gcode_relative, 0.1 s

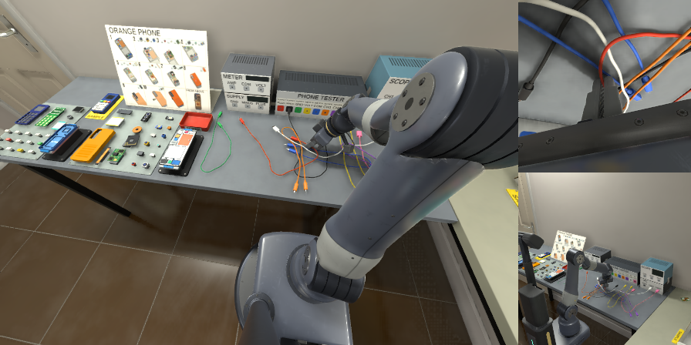R 490 26 842, 21 36 -91, -86 52 0, 3. Base. Camera 10 163 1355, 53 7 -84, 13 -99 0

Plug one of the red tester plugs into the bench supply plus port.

G91 G1 X-2.5 Y-7.3 Z1.2 A0.0 B0.0 C-1.3 S5.9
